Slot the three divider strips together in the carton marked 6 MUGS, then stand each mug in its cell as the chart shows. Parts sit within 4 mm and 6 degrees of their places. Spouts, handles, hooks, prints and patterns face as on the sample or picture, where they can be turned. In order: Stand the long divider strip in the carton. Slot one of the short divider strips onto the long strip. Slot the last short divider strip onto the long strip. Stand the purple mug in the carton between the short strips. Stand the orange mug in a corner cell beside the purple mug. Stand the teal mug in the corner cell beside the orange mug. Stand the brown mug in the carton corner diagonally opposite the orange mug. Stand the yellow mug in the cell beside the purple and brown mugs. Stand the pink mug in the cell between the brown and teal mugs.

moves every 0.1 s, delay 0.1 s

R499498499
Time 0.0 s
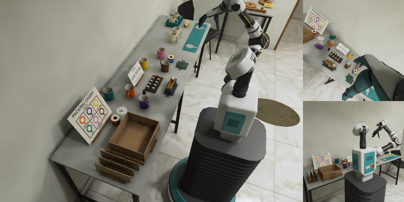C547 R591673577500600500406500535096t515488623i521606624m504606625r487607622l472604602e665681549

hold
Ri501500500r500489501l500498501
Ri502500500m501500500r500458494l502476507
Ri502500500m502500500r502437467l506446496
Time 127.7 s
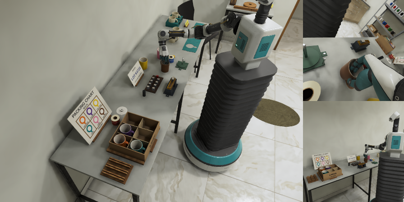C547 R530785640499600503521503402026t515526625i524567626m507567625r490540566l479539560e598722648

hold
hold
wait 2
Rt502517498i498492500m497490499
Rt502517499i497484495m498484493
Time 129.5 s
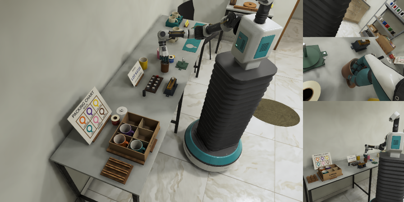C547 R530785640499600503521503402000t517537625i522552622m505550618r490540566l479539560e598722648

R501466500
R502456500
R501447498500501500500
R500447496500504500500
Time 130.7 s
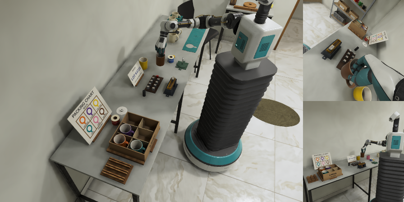C547 R522756623503600505457505410000t517537625i522552622m505550618r490540566l479539560e605708663

R487498472500530500500
R487498472500530500500
R487497472500530500500
R487498471500530500500
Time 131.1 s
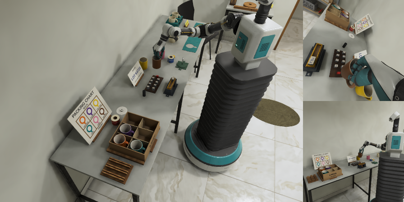C547 R516756612505600503423506436000t517537625i522552622m505550618r490540566l479539560e605722653

R487498472500530500500
R488498472501530499500
R488498473501530499500
R488498472500529500500
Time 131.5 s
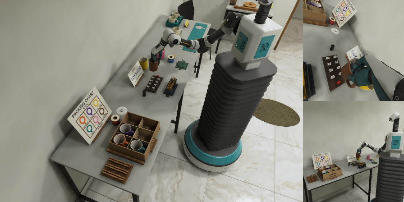C547 R510756600507600500403507475000t517537625i522552622m505550618r490540566l479539560e601739628

R488498473500529500500
R488498473501529499500
R488498473501530499500
R488498472500530499500
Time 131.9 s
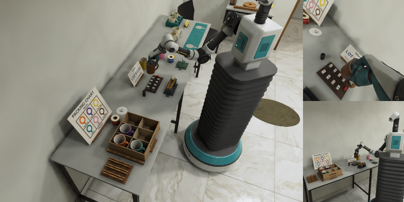C547 R505756589507600496402508518000t517537625i522552622m505550618r490540566l479539560e596743600

R489498472500529500500
R489498473500529500500
R490498475500527500500
R491497478500524500500
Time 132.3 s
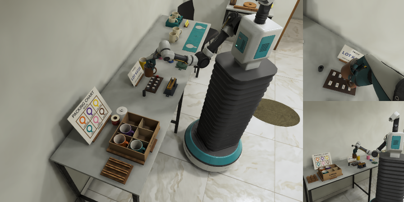C547 R499756577506600492418509557000t517537625i522552622m505550618r490540566l479539560e591737580

R494497484500518500500
R497497490501511500500
R499497495501505500500
hold
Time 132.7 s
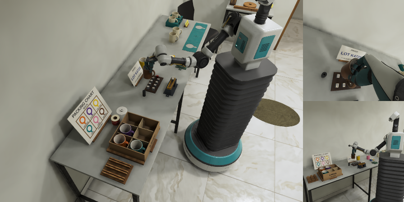C547 R496756572504600492433509574000t517537625i522552622m505550618r490540566l479539560e587731571

hold
hold
B501502501
B504509503
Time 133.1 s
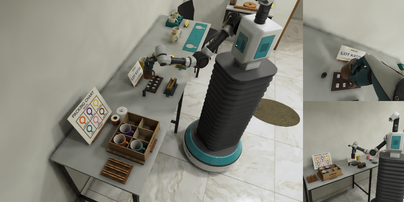C547 R496756571504600492433509574000t517537625i522552622m505550618r490540566l479539560e586731571

B508520506
B513531510
B517540513
R501498495 B520547516
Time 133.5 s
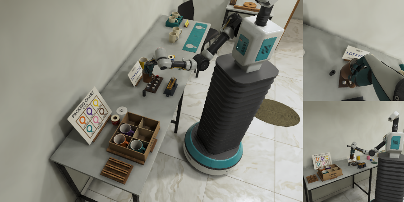C547 R495756557504600492432509572000t517537625i522552622m505550618r490540566l479539560e586730561

B521553518
B523558519
B524560520
B525561521
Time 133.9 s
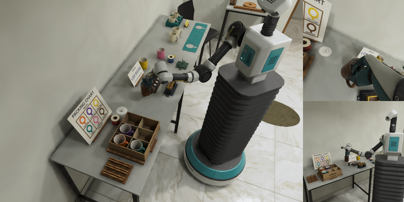C547 R494756522505600492428509568000t517537625i522552622m505550618r490540566l479539560e584731533

B524559520
B523556518
B522552517
B519545515
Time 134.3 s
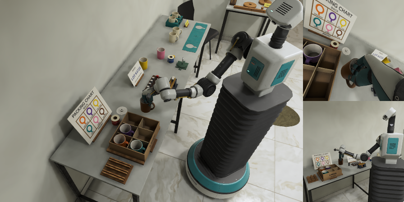C547 R495756485505600493424509564000t517537625i522552622m505550618r490540566l479539560e584731501

B515537513
B511527510
B507517506
B503508502
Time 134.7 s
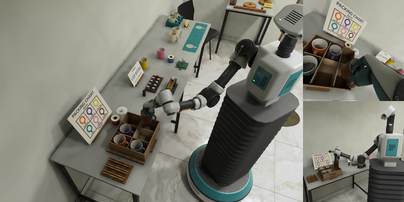C547 R496756462505600493421508561000t517537625i522552622m505550618r490540566l479539560e585731480

hold
R500498503
hold
hold
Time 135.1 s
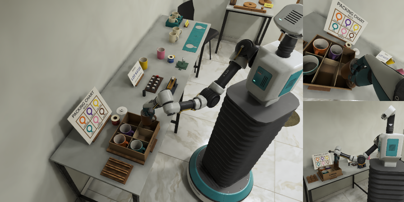C547 R496756463506600492421509561000t517537625i522552622m505550618r490540566l479539560e585731478

hold
hold
hold
hold
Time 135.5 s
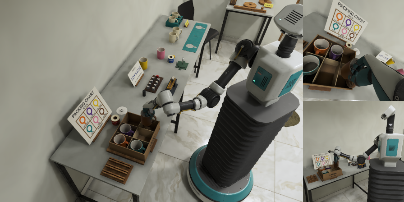C547 R496756462506600493421509561000t517537625i522552622m505550618r490540566l479539560e585731477

hold
hold
R501501499502502501500
R501505499504504501500
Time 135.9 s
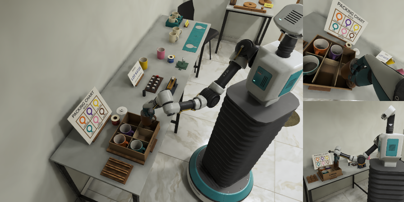C547 R496756462505600493422509561000t517537625i522552622m505550618r490540566l479539560e585731477

R501510500504504501500
R501512501503503501500
R501513501
R501512500
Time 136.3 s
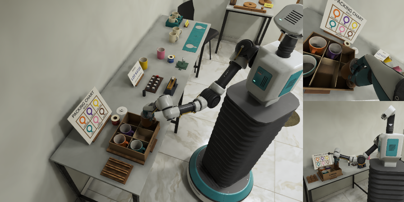C547 R496762463504600497425505566000t517537625i522552622m505550618r490540566l479539560e586731476

R502515500
R502520499
R502524499
R502524500
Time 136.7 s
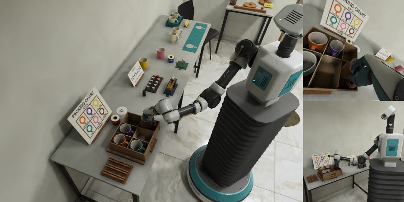C547 R496770462504600497425505566000t517537625i522552622m505550618r490540566l479539560e587732477

R503525500
R502524499
R502518499
R502511500
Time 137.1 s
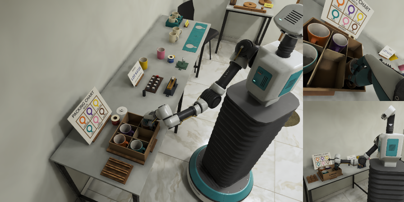C547 R496782462504600497425505566000t517537625i522552622m505550618r490540566l479539560e588733478

R502504500
hold
hold
hold
hold
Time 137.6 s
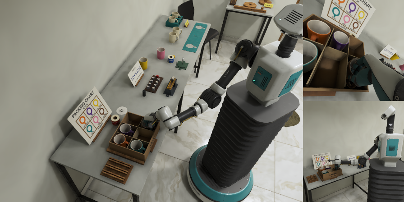C547 R496784462504600497425505566000t517537625i522552622m505550618r490540566l479539560e588734479

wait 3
R501501499500500500500t497504499i499493497m500494496
R501505499t500501500i500499500m500499500
Rt500498500i500502500m500502500
R502502500500500499500t500498499i500506501m500506501
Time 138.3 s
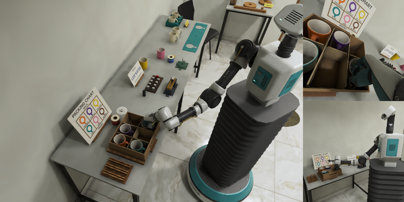C547 R496785462504600497425505566001t517534626i522552622m506549617r490540566l479539560e588733479

Rt500498499m500506501
R502499500
R502491500t499495500i501502501m500503503
R502482500t499497500i501503502m500504505
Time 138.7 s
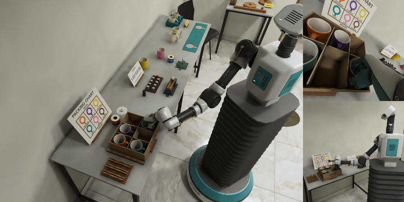C547 R496785462505600497425506566010t517531625i522557623m506556619r490540566l479539560e588733479

R501469500500499501500i501504502m500505505
R501461503500498501500t499500499i501504501m500505503
R502465515500490500500i500503501
R502474528500480500500i500502501m501502501
